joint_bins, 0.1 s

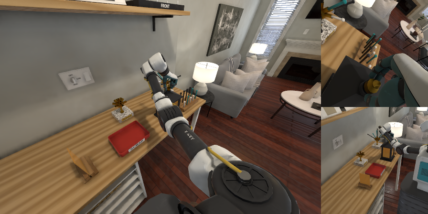R joints 65 20 56 -28 -107 60, 564 -508 260, 0 0 -100, 2 -100 0, 32, tips 14 23 125, 24 70 125, 7 71 125, -10 41 65, -22 39 58. Torso joints 410. Base. Head -37 38. Camera 66 -57 625, 62 -47 -62, -61 -80 0

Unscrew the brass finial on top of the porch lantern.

138 126 106 122 126 151 85 128 128 128 128 128 128 128 128 128 128 128 129 128 128 128 128 128 128 128 128 128
